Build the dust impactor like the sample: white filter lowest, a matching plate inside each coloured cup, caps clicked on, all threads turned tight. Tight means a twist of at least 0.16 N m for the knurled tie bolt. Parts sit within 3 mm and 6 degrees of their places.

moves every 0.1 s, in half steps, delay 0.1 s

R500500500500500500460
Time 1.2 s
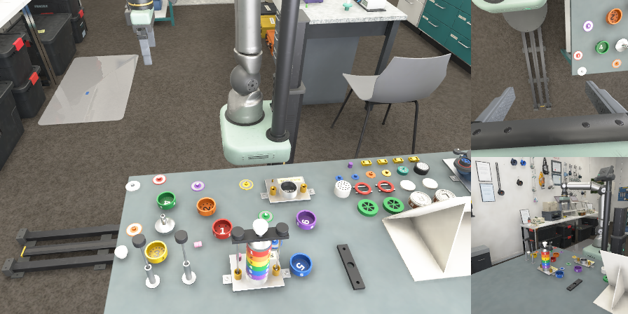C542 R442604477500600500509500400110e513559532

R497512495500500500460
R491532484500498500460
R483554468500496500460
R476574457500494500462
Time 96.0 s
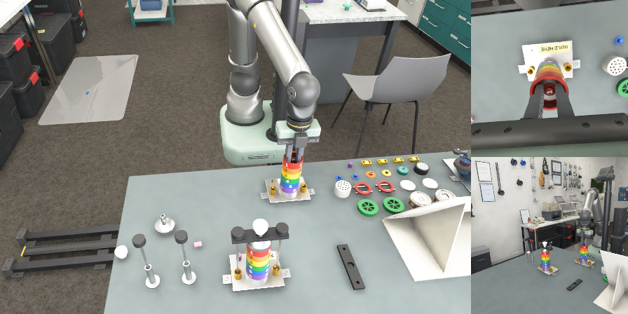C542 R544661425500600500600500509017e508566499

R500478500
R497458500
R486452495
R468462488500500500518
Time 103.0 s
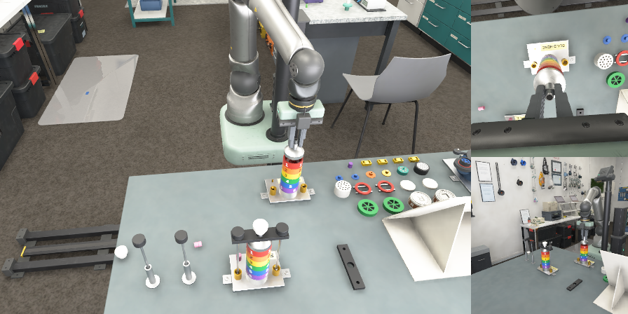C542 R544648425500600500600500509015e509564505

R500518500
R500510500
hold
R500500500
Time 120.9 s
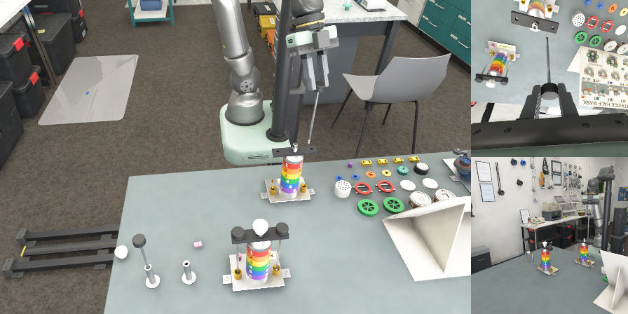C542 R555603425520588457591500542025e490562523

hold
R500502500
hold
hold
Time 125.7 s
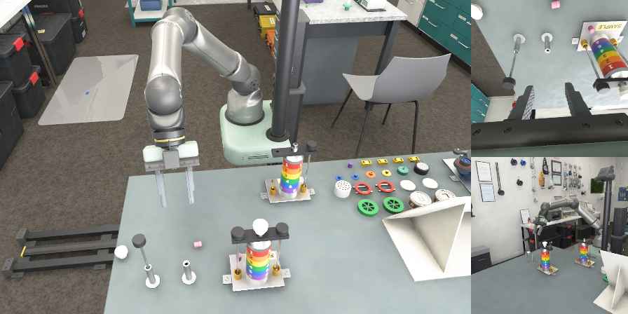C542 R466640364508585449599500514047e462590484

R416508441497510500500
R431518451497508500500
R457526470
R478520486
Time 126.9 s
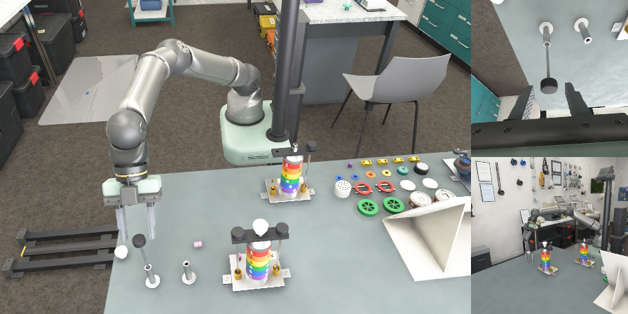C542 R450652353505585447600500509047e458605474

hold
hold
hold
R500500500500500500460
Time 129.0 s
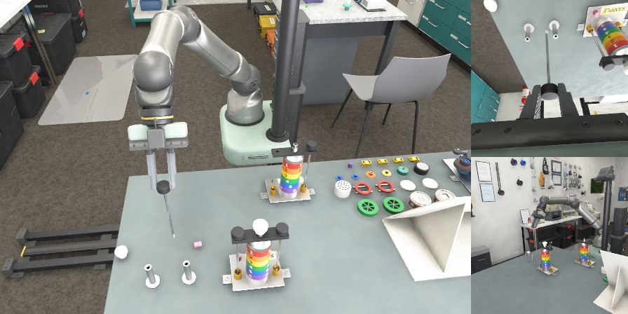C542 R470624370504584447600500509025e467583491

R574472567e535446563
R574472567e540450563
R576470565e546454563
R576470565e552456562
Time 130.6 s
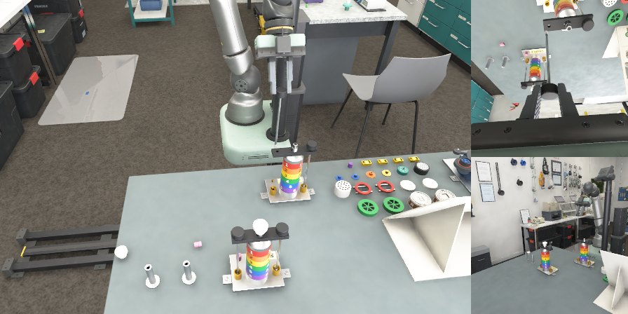C542 R531605424505585447600500509025e487563535

hold
hold
R500498500
R500500500
R500508500
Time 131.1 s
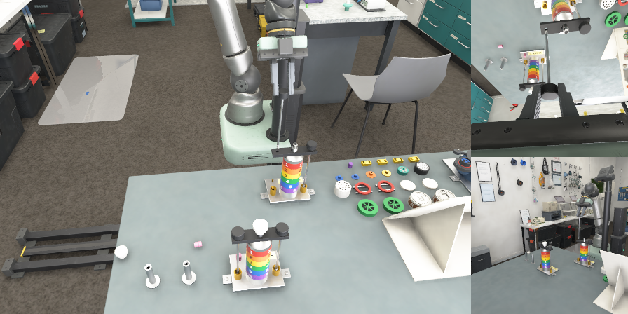C542 R532606424505585447600500509025e486563534

R500520500
R500526500
R500528500
R500544500
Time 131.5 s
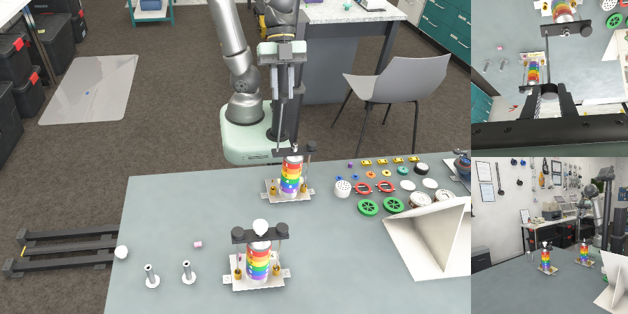C542 R532610424505585447600500509025e486563535

R500564500
R500582500
R499596501
R500596503
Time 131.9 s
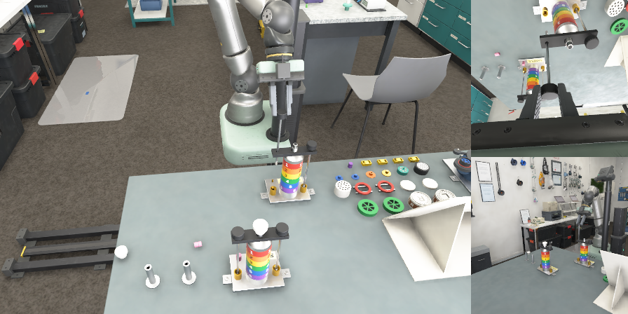C542 R532626424505585447600500509025e488562534

R500588500
R500568500
R500546500
R499532501
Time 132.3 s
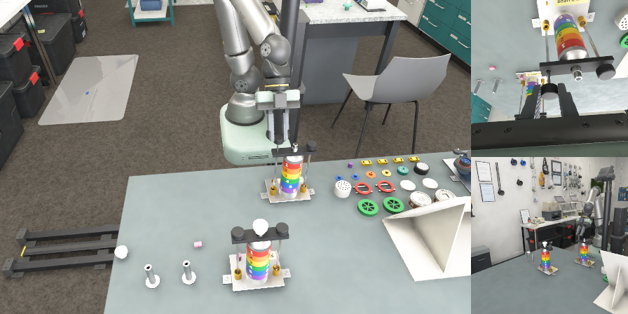C542 R532644424505585447600500509025e494561531

R500526503
R500514500
R500504500
hold
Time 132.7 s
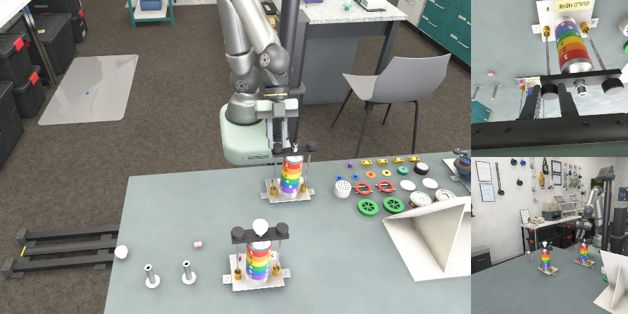C542 R532648424505585447600500509025e496561530

hold
R501500499500500500511
hold
hold
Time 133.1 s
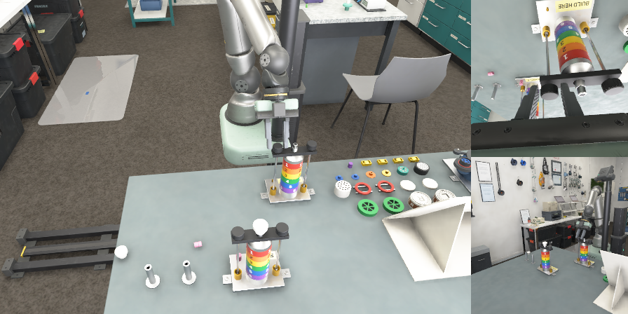C542 R532648424505585447600500509036e496561530

hold
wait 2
Re487504496
Re478504491
R500500500506498500500
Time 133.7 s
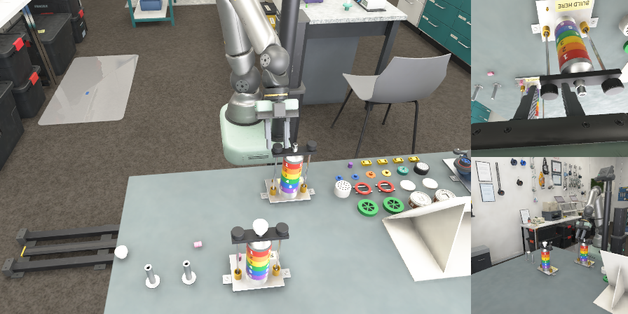C542 R532648424505585447600500509036e493561530

R500502500511496499500
R500502500519492503500
R500502500526488504500
R501500499529486504500
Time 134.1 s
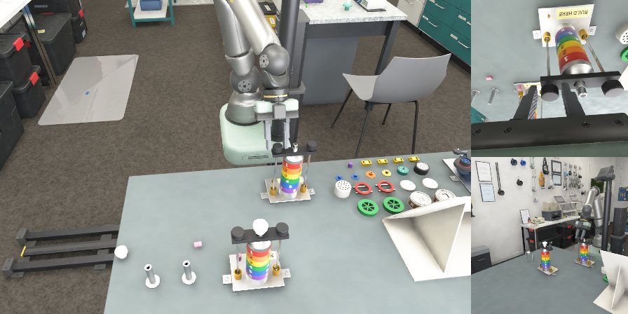C542 R532649424506591460599500515036e494561524

R500500500530486505500
R500500500529486507500
R501500499529486507500e487516443
R500502500529488507500
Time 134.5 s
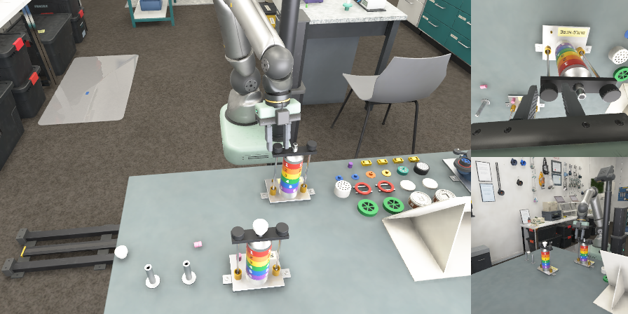C542 R532649424505598482597500526036e493564513

R500502500527488508500
R499502499522490509500
R500502500514490505500
R501500501507464504500
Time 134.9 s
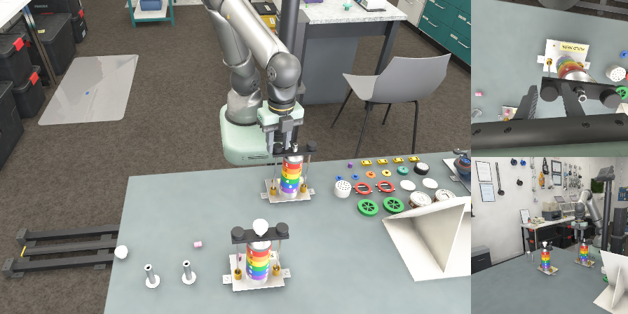C542 R532649424501600499594500534036e489568501

R500500500501428501500
R501500499500410500500
R499500501500406500500e450528474
R500500500500406500500
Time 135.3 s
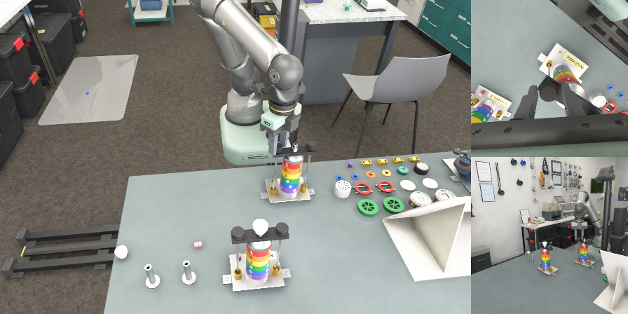C542 R532649424500600500556500583036e480573496

R499500499500406500500
R501500499500406500500
R500500500500406500500e456542468
R500500500500406500500
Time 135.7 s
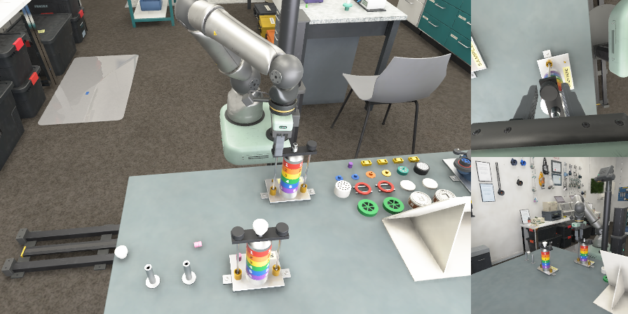C542 R532649424500600500486500599036e471581490

R500502500500406500500
R501502501500406500500
R500500500500406500500e470546468
R500500500500406500500
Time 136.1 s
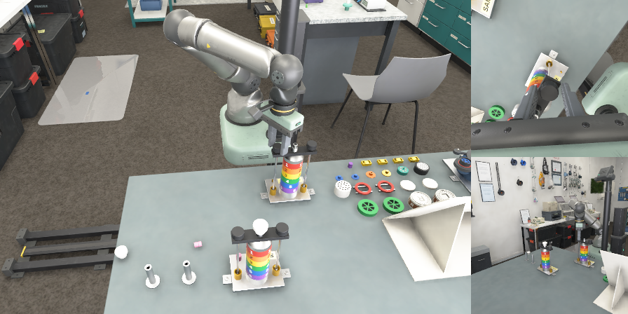C542 R532649424500600500423500564036e463591483

R500500500500408500500
R500500500500430500500e485536475
R500502500500458500500
R500500500500480500500
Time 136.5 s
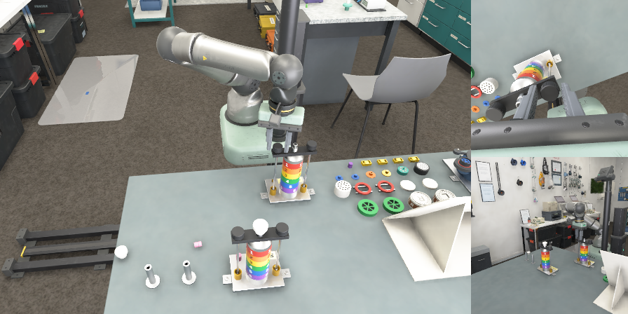C542 R532649424500600500401500516036e460598478

R500500500
hold
R500500500500502500464
hold
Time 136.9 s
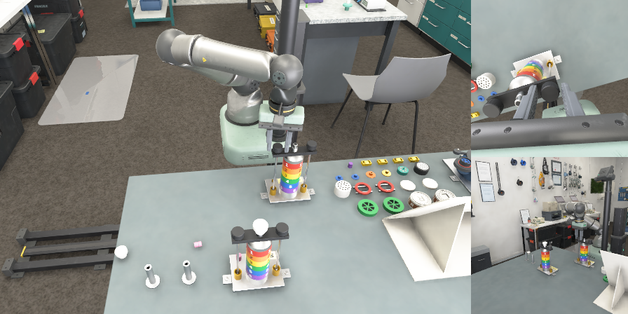C542 R532649424500600500401500514026e460599478

hold
hold
R500500500500502500500
R500500500500536500500
R501500501500582500500
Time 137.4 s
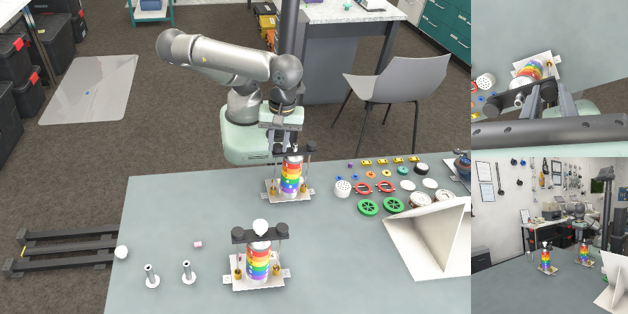C542 R532649424500600500402500518025e460597479

R501500501500604500500e523452531
R500500500500608500500
R500500500500608500500
R500500500500608500500e537454536
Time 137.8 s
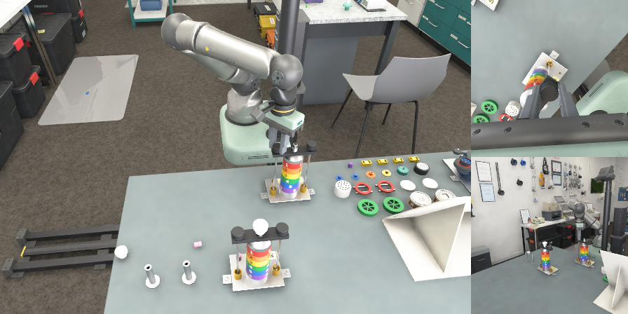C542 R532649424500600500444500583025e467585487

R500500500500608500500
R500500500500608500500
R500500500500608500500e547458531
R501500501500608500500
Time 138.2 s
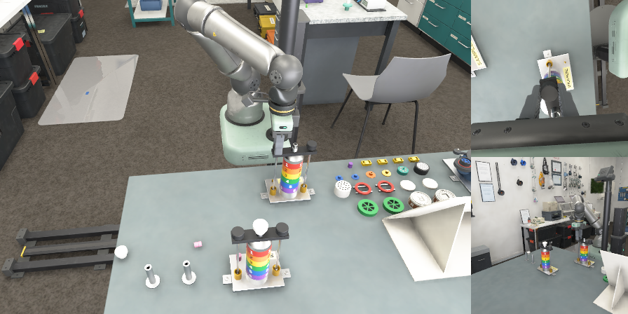C542 R532649424500600500524500597025e477576494

R501500501500608500500
R501500501500608500500e550470526
R500500503500608500500
R500500503500606500500
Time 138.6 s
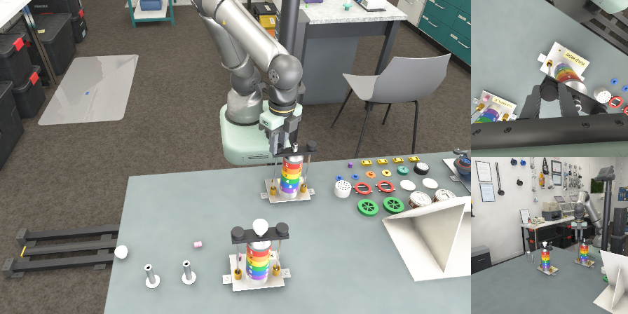C542 R532649424500600500588500547025e488569500

R500500503500606500500
R501500501500608500500
R501500501501608501500e529492510
R501500501500608500500
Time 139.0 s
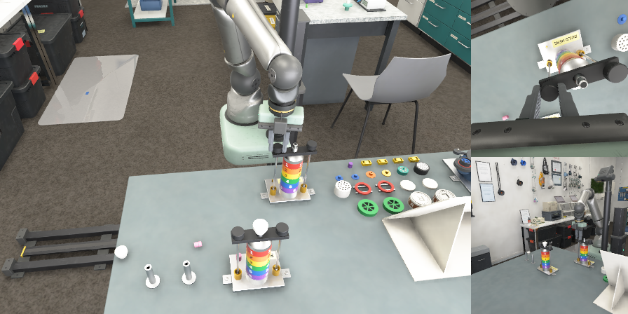C542 R532649424500600500594500466025e497566503

R501500501500608500500
R501500501500606500500
R501500501500606500500
R501500501500608500500
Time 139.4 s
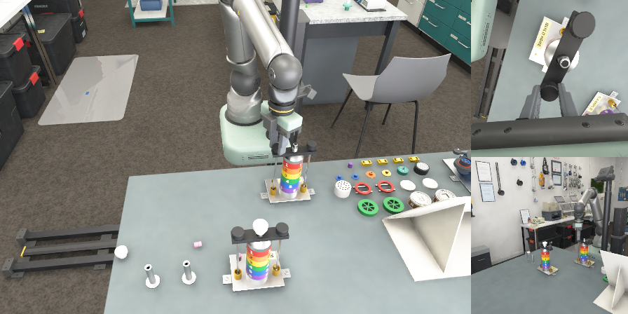C542 R532649424500600500538500408025e502564505

R501500501500608500500
R501500501500604500500
R501500501500570500500
R501500501500526500500
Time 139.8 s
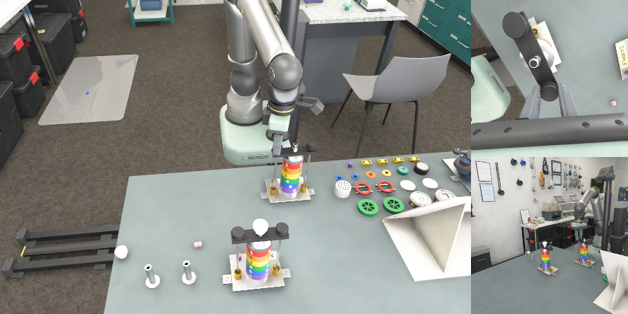C542 R532649424500600500462500408025e506564506

hold
R501500501500500500500
hold
R503500500500498500510
